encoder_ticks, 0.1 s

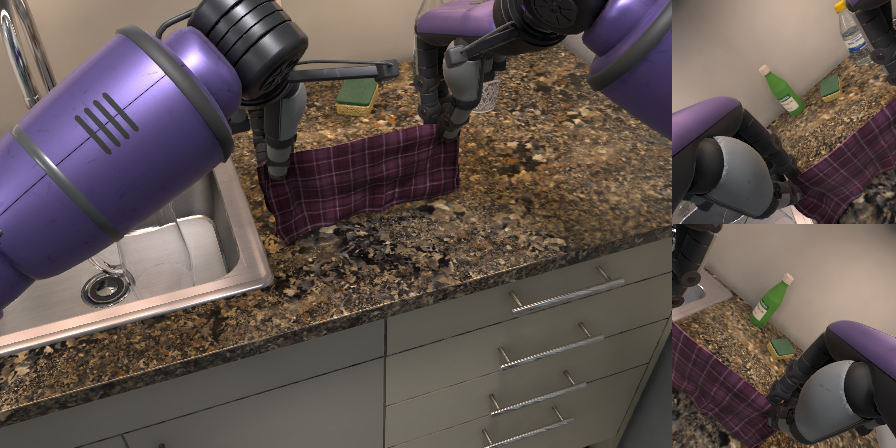R joints 52 16 -42 95 21 -84 33, 899 -107 155, 13 1 -99, 97 19 13, 0, tips 25 69 218, 42 89 220, 11 92 219, -18 75 98, -39 73 89. L joints 62 27 -60 100 26 -85 57, 875 148 156, 14 1 -99, -99 1 -14, 0, tips 27 -70 219, 42 -90 220, 12 -92 221, -18 -75 98, -39 -74 89. Torso joints 587. Camera 113 202 713, 73 -13 -67, -21 -98 -4
2637,2227,1565,3124,2288,1096,2424,0,25,69,218,42,89,220,11,92,219,-18,75,98,-39,73,89,2748,2350,1367,3189,2347,1078,2693,0,27,-70,219,42,-90,220,12,-92,221,-18,-75,98,-39,-74,89,587

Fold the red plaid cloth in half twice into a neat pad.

2637,2227,1565,3124,2288,1097,2424,0,28,91,211,39,78,216,10,83,215,-18,75,98,-38,73,89,2748,2351,1367,3189,2347,1078,2693,0,29,-91,212,39,-81,216,11,-81,215,-18,-76,97,-38,-73,90,587
